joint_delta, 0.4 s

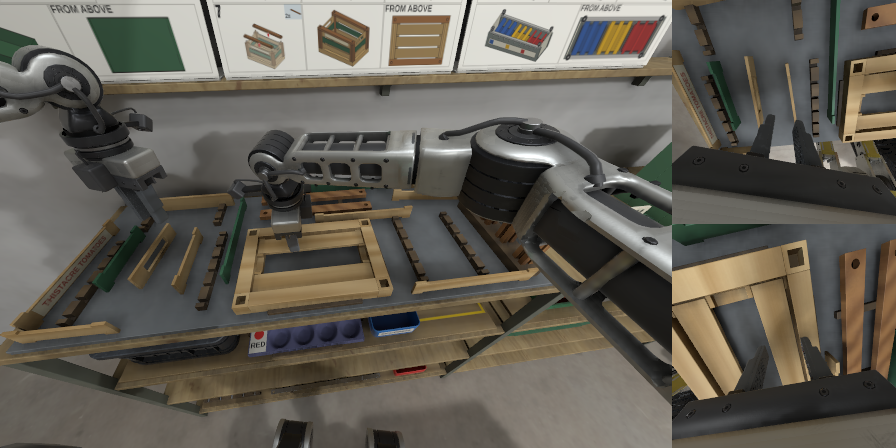R joints 90 -9 -98 70 -96 79 -22, 448 126 59, 15 3 -99, 97 20 16, 46. L joints 127 70 -124 105 -77 91 22, 397 365 154, -5 2 -100, -16 -99 -1, 26. Torso joints 410. Base. Camera 121 6 426, 71 6 -70, 8 -100 0

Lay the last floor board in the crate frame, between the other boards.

R525499514499514535610500 L437437488432486504332500 B500500500
